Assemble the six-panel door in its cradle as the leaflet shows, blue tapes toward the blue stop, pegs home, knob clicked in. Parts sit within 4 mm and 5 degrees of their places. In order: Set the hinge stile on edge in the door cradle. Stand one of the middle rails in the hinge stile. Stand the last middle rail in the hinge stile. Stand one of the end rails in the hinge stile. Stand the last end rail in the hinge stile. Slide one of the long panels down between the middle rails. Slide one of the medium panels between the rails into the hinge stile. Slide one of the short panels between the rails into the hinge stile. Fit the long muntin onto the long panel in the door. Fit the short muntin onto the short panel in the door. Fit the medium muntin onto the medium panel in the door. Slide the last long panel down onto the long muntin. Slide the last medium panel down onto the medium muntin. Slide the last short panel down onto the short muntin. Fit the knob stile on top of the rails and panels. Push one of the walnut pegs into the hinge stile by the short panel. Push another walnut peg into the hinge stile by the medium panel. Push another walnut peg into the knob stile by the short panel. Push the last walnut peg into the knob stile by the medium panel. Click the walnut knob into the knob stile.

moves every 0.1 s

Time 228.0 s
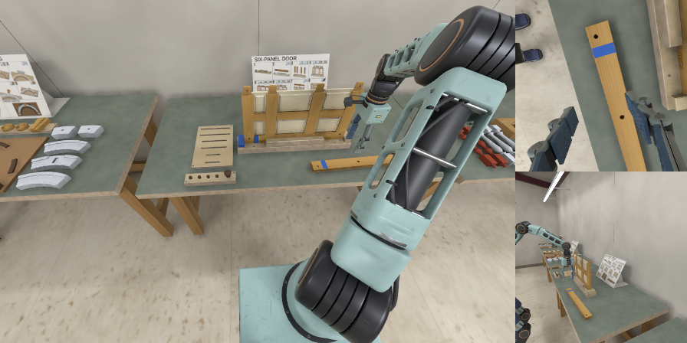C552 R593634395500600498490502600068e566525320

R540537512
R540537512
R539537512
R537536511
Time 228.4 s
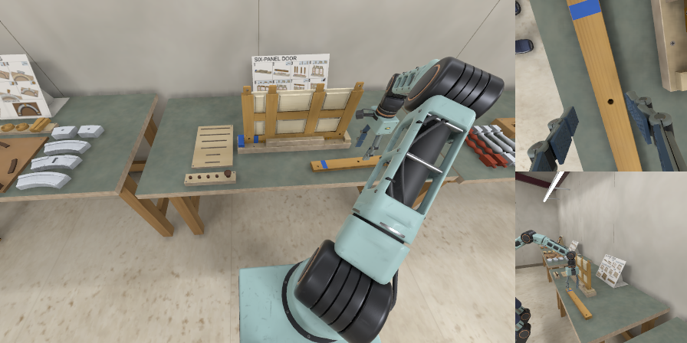C552 R610651400499600498489502599068e576543328

R534534509
R525525507502500499500
R515515505
R507506503
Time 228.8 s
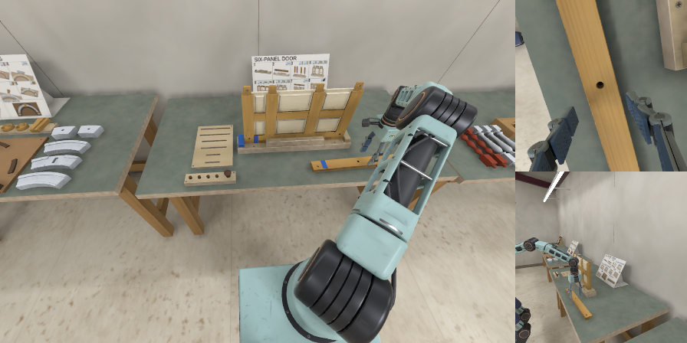C552 R620660402499600499489500599068e581557332

hold
hold
hold
hold
hold
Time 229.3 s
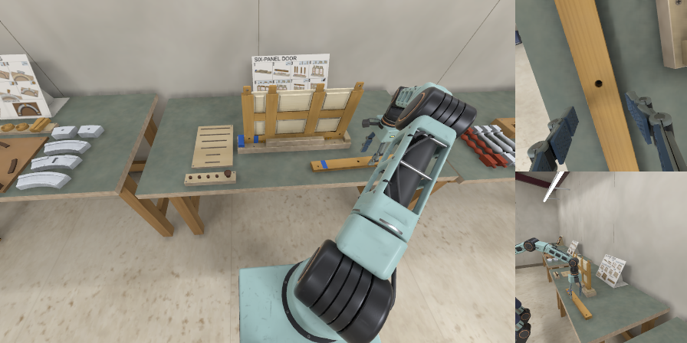C552 R620661402500600500489500599068e581557332

R499500501
hold
R499500501
hold
hold
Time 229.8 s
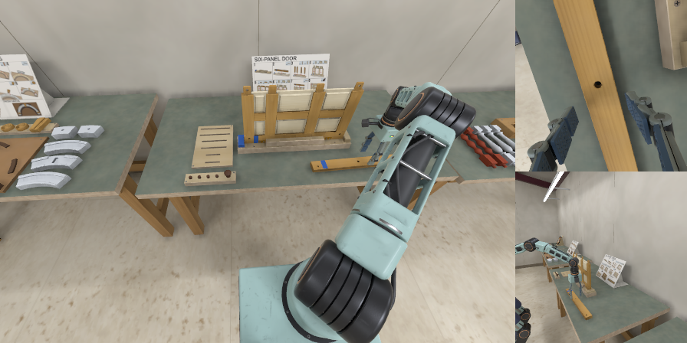C552 R620660403500600500489500599068e581558332

R500505501
R500511501500499500500
R500515501
R500515501
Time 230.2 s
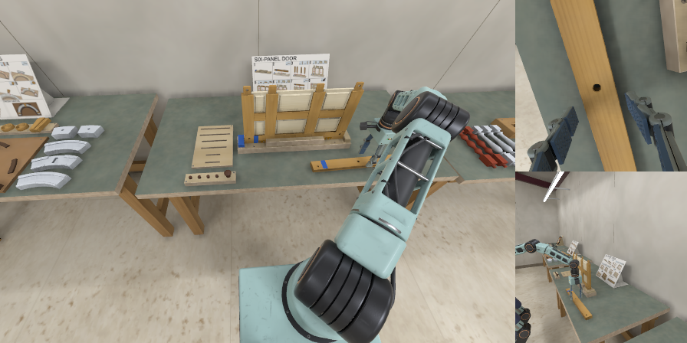C552 R620665403500600500488500599068e581560333

R500512500
R500507500
R501502500
R500501500
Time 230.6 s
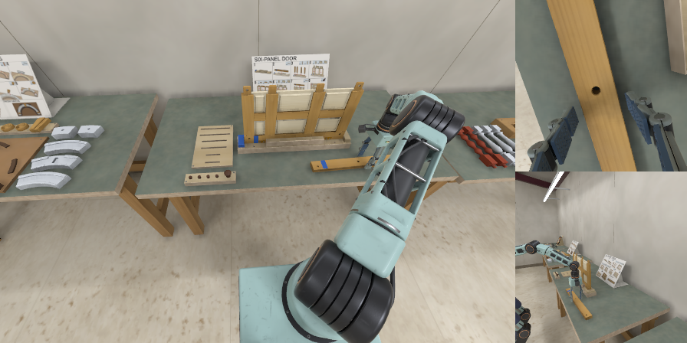C552 R620668403500600500488500599068e581563333

R500501500500500500470
R500500500
hold
hold
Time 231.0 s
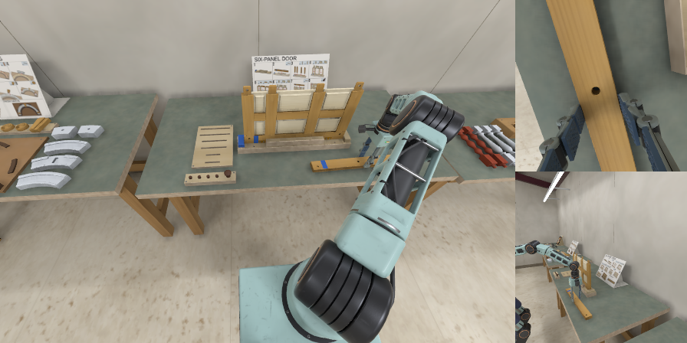C552 R620668403500600500488500599049e581563333

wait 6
R501500499
hold
hold
hold
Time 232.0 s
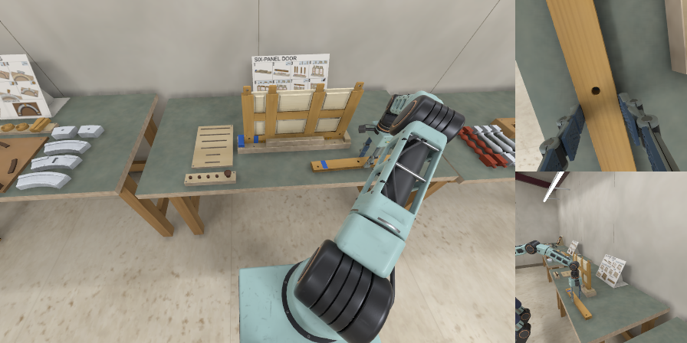C552 R620668403500600500488500599049e581563333

R500491500e502495497
R499480500e501487494
R494469505504500499500
R487464508507500499500
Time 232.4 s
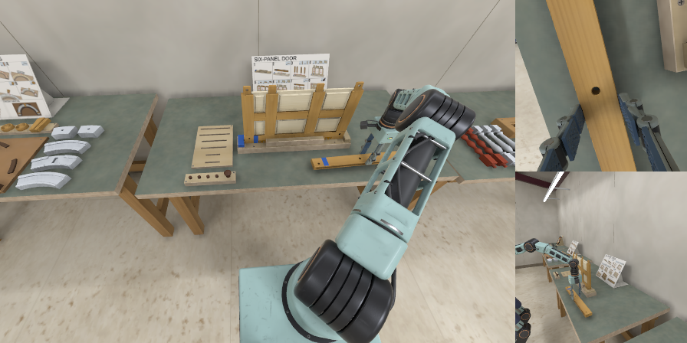C552 R619661404501600502488498599049e581557331

R477460512512500499500
R469458513517499499500
R465457510519499499500
R465458507518499500500
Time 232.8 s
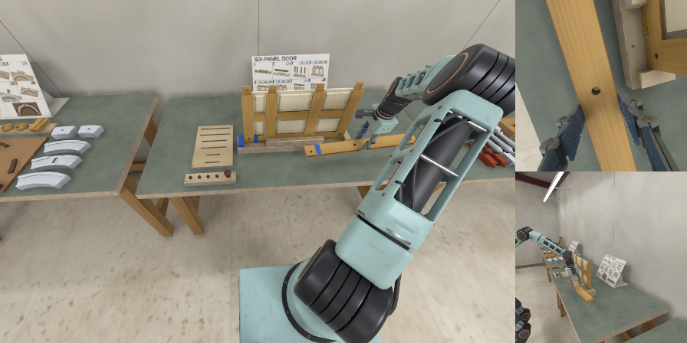C552 R609646408503598522487479597049e576534320

R465459505518499501500
R465460503518499501500
R465460501519499501500
R465461500519499501500
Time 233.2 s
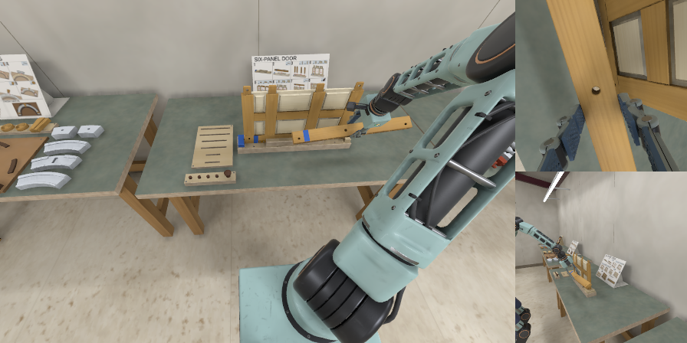C552 R592627410503586551486450585049e571517305

R465462500519499502500
R465462500519498502500
R466463501519498502500
R466463501519499503500
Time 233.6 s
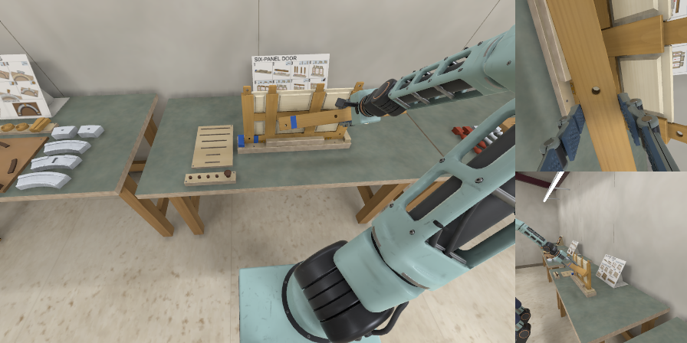C552 R577611410501568573486427567049e571510290

R466465503519499504500e516502475
R466466504519498504500
R466468506519498504500
R467470508519499504500
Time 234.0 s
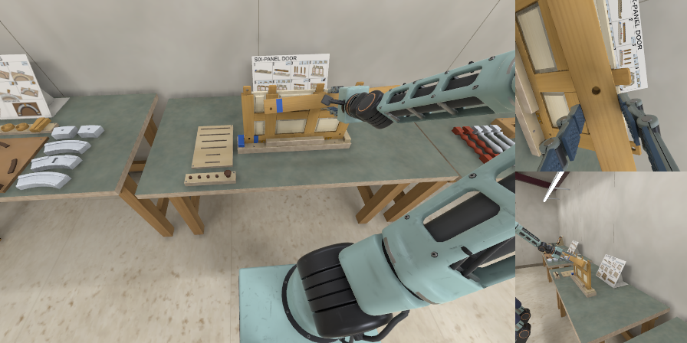C552 R562597411498545589490411545049e576510282

R467472512520499504500
R469475516519498504500
R472479523519498504500
R475483528518499505500
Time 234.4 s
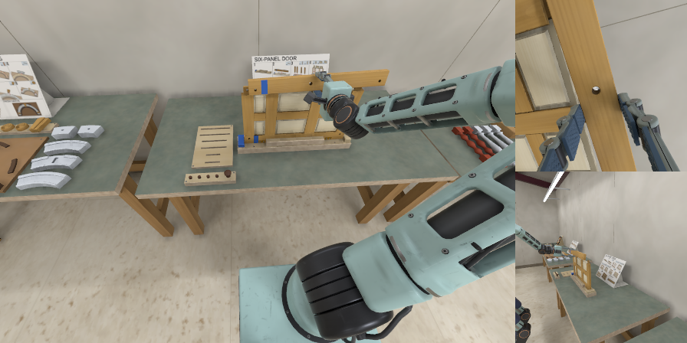C552 R550588416495522598494402521049e584519289

R479492528515499504500
R486501524510499503500
R494508514505499502500
R499512505
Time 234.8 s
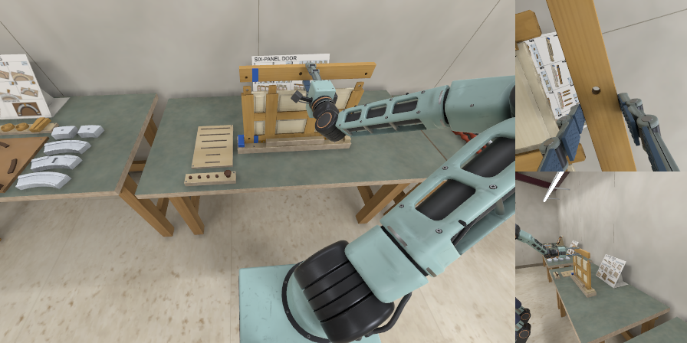C552 R541586428493502600500400502049e590532303

R501508499501500500500
hold
hold
hold
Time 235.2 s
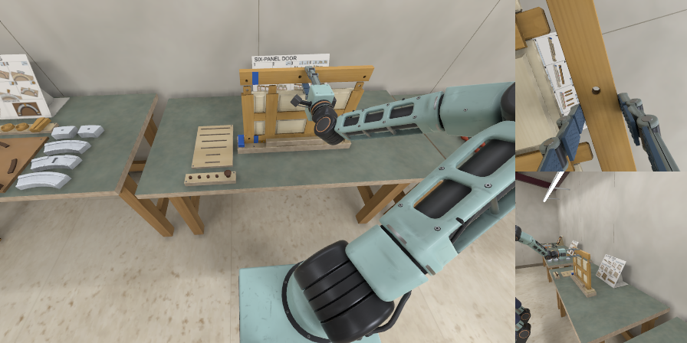C552 R542589428493501600500400501049e591534305

R500500500
R501502500501500500500
R501504500
R501505500
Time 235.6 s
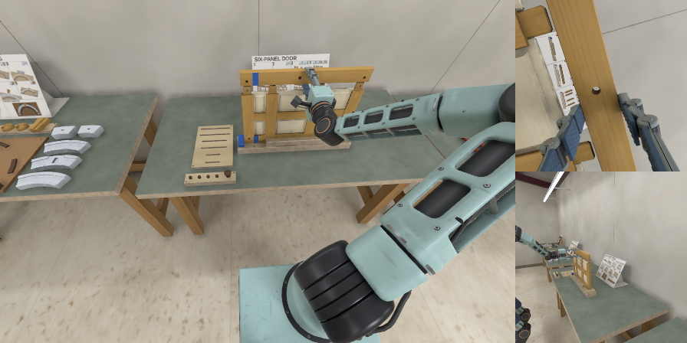C552 R542590428493501600500400501049e591535305

R500504500
R499504499
R499504499
R500505500
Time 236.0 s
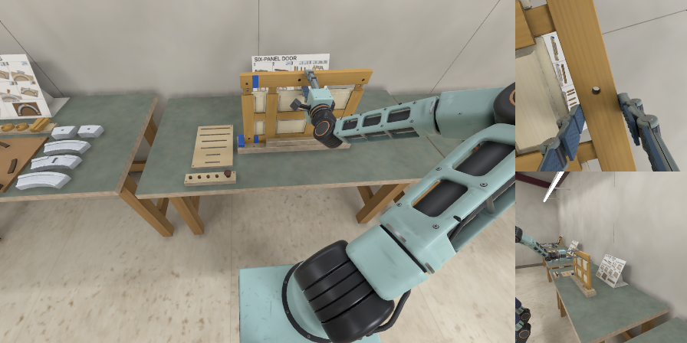C552 R542592428493501600499400501049e592537306

R501505500
R501504500
R500504499
R500505499
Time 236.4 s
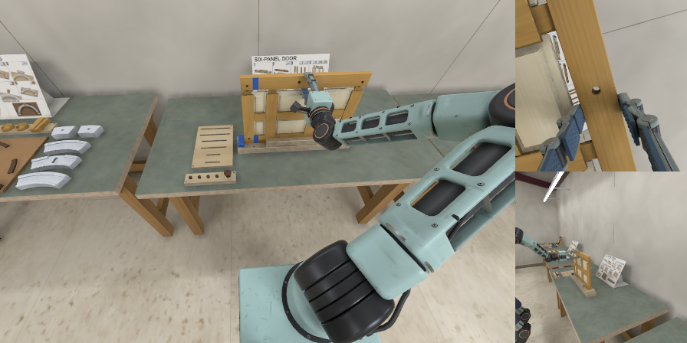C552 R542594428493501600499400501049e592539307

R500505500
R500504500
R500504500
R500505499
